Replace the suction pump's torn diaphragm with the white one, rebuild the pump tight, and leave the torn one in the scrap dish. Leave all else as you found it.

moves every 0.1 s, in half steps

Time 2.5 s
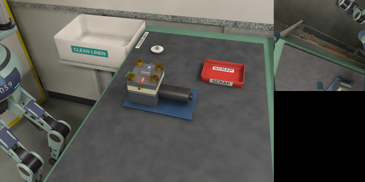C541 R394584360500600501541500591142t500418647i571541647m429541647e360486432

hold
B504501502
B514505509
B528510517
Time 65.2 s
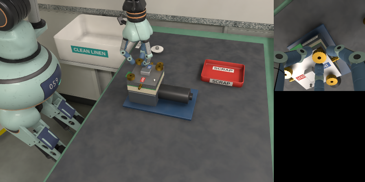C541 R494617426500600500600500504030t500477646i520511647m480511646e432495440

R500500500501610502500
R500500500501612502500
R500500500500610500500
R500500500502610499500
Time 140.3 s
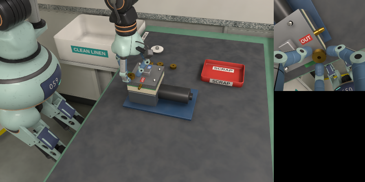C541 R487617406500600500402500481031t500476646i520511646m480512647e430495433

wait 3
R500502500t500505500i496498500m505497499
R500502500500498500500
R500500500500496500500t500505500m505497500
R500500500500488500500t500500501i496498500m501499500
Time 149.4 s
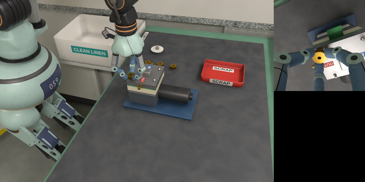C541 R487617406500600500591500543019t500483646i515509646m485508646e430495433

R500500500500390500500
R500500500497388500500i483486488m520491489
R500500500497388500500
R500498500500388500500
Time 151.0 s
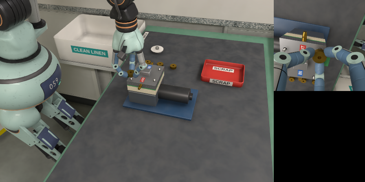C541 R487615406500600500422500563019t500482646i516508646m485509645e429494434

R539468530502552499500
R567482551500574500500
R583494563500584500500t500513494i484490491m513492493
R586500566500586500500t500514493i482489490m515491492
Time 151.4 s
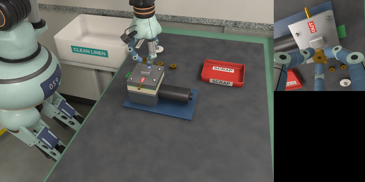C541 R500610416500600499462501592019t500482646i516508646m485509645e433496437

R584500565502586499500t500516492i480488488m517489490
R584502565502586499500
R583508563502584499500m517490490
R584520562502586499500i481488488
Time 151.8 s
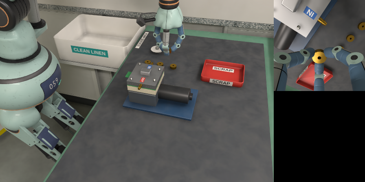C541 R521611432500600499532501595019t500482646i515509646m485508646e445503441

R574546556502586499500
R561570547502586499500
R556582541502588499500
R551586538502588499500
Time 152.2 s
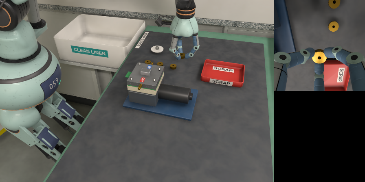C541 R533624441499600500579501562019t500482646i515509646m485508646e459517445

R537586529500586497500
R524584519500582497500
R511568507500568497500
R503546500502548499500
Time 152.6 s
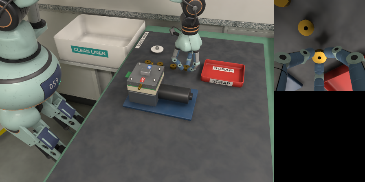C541 R539642446499600500600501504019t500482646i515509646m485508646e467530447

R499522498502526499500
Rt500513493i484489490m515492492
Rt500511495i487491493m512494495
hold
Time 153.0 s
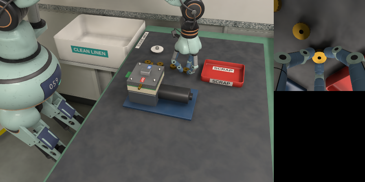C541 R539644446500600500600500496019t500482646i516509646m485509646e468531447

Rt500508497i490493495m509495496
Rt500503499i496498498m503498498
R500500500t500499500i501500500m499500500
Rt500497500i503501500m498501500
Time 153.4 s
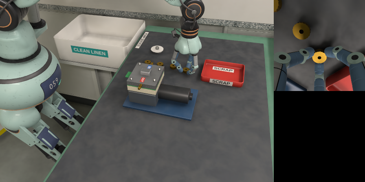C541 R539644446500600500600500497022t500481647i517510647m483509646e468531447

R500498500t500495500i504502500m496502500
R500484500t500483500i515509500m485509500
R500468500500502500500t500473500i524514500m476514500
R500456500500504500500t500465500i530518500m469518500
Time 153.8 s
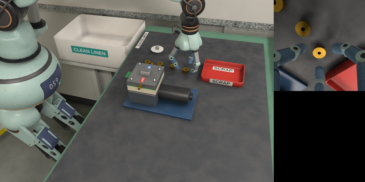C541 R539639446500600500600500496062t500459647i534519647m467519647e467529447

R500452500500506500500t500463500i533519500m466520500
R500446500500506500500t500471500i529517500m470517500
R499442498500506500500i519511499
R496440498500506500500t500489499
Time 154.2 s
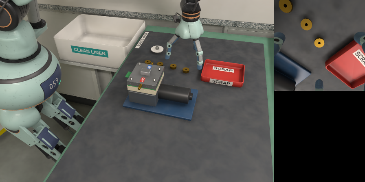C541 R539627446500600500600500491135t500425647i566538647m433538647e463523447

R493442495500506500500i503502499
R491444492500508500500
R488444489500508503500t500501500
R479452481500506503500t500501500
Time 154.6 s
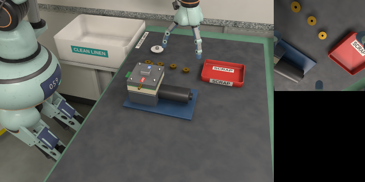C541 R536615444500600500599500486140t500421647i567539647m432539647e458516446

R468466472500506500500
R460478463500506500500
R456492461500506500500
R456498461500506500500
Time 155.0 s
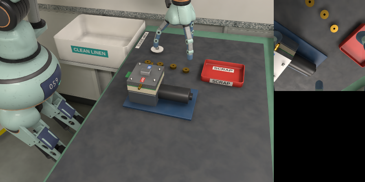C541 R527611436500600500598500481140t500421647i567539647m432539647e451509443

R455500460500506500500
R455500460498506501500
R455500460498508501500
R455498462500508500500
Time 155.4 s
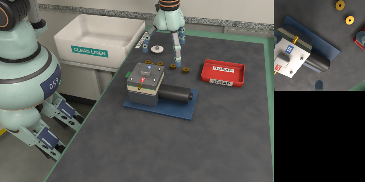C541 R517611427500600500597500476140t500421647i567539647m432539647e445504440

R456498461501506502500
R455498460500506503500
R456500461498506501500
R458500463500506500500
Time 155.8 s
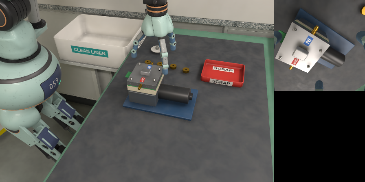C541 R509611419500600500596500472140t500421647i567539647m432539647e439500437

R460500466500506500500
R467500470500506500500
R476500478498506501500
R487500488
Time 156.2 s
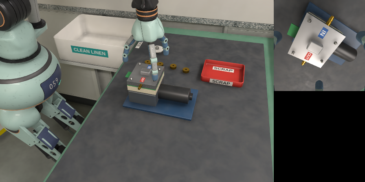C541 R501611413500600500594500467140t500421647i567539647m432539647e435497436

R495500497500502500500
hold
hold
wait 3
R501502502
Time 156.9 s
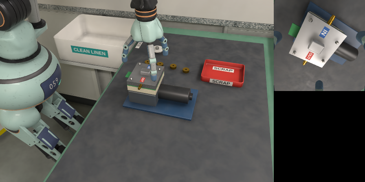C541 R501611413500600500594500467140t500421647i567539647m432539647e434497436

hold
hold
hold
R499530498
R499558498
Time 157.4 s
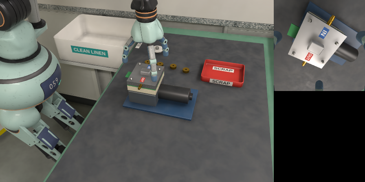C541 R501613413500600500594500467140t500421647i567539647m432539647e436498435

R500556500
R500540500
R500520500
R500506500
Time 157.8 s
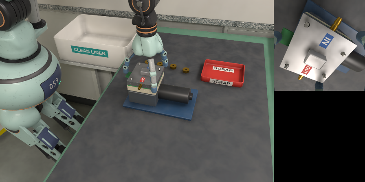C541 R501622413500600500594500467140t500421647i567539647m432539647e440501434

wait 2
Rt500505500i496498500m504498499
hold
Rt500505500i496498500
Rt500503500i496498500m504498500
Rt500503500i496498500m505497500
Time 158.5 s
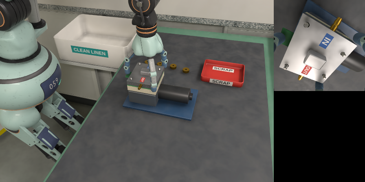C541 R501622413500600500594500467130t500427647i563537647m436536646e440501434

Ri496498500m505497500
Rt500503500i496498500m501500500
Rt500503500i501500500
Rt500503500i501500500
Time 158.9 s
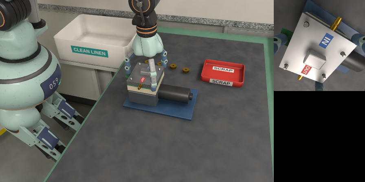C541 R501623413500600500594500467124t500432647i561535646m438535646e440501434

Rt500503500
Rt500503500
hold
Rt500502500
hold
Rt500501500
Ri494497501m507496501
Rt500507501i485492502m516491502
Rt500514501i476487502m524486502
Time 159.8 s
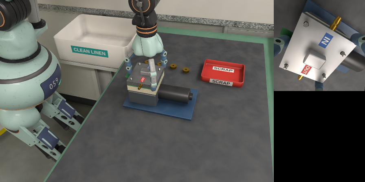C541 R501622413500600500594500467118t500436647i560533647m440534646e440501434

R500492500t500516501i475487501m526486501
R500480500
R500468500m525488501
R500462500
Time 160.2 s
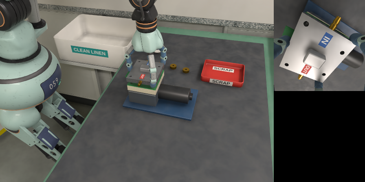C541 R501618413500600500594500467115t500438648i559532647m441532647e439500434

R494458490i475489501
R487454472m525489501
R476464447
R465482422
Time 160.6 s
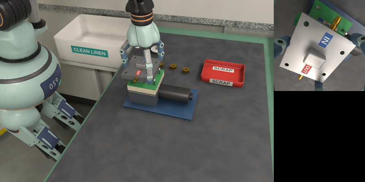C541 R497610404501600500594500467115t500438648i559532647m441532647e433497434

R459494409
R458498404
R458500404498500501500
R458502407
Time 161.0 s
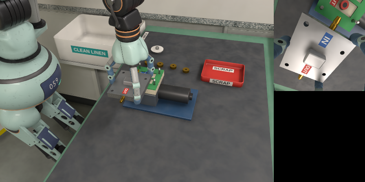C541 R488610383500600500594500467115t500438648i559532647m441532647e431497426

R461520417
R470552437
R481580459
R491594477
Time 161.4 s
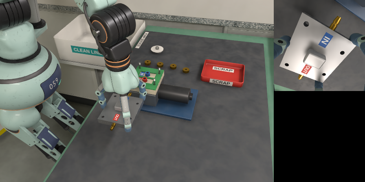C541 R483624371500600500594500467115t500438648i559532647m441532647e434503417

R494596487t500514500i474490501m526489501
R495590491
R496574495
R499550498
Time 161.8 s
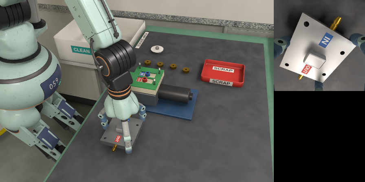C541 R482642369500600500594500467115t500438648i559532647m441533647e441512409

R500526500
hold
R500500500
R500500500
hold
R500498500
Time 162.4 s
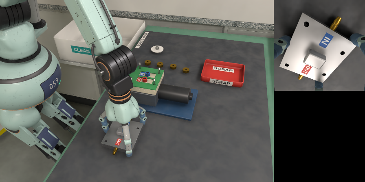C541 R482644369500600500594500467115t500438648i559533647m441533647e443515408

Ri474490501m527490501
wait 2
R500500500t500508500i484494501m516494501
Rt500501500i497499500m503499500
R498500501t500498500i501501500m498501500
R498498501t500496500i503502500m497501500
R500482500500494500500t500490500i506504500m494503500
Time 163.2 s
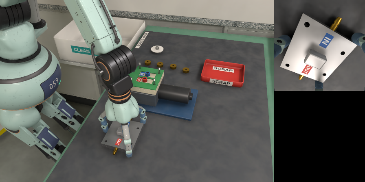C541 R482644369500600500595500467122t500435648i562535647m438535646e443514408

R500462500500484500500t500486500i509506500m491506500
R500436503500468500500t500489499i505504500m495504500
R501416504500452500500
R504406507500444500500t500498499
